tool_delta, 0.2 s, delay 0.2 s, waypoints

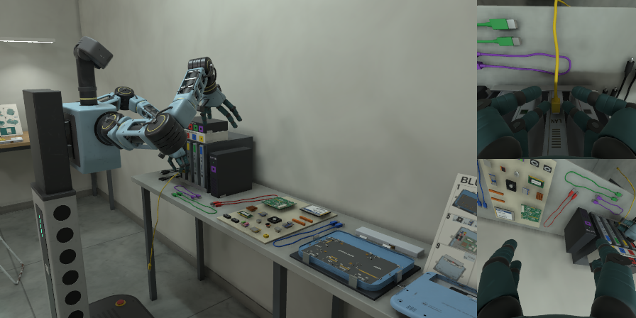R -65 187 1362, 27 85 45, -86 0 52, 112, tips 19 -66 131, 19 66 131, -19 66 131, -19 -66 131. L -279 481 1721, 17 97 15, -62 -1 78, 37, tips 19 26 111, 19 -26 111, -19 -17 131, -19 17 131. Base. Camera 1324, 0 24 97, 100 1 0

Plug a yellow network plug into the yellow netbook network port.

R500500500t500500500i500500500m500500500r500500500 L516500500500500500499t500500500i500500500m500500500r500500500 B500500500
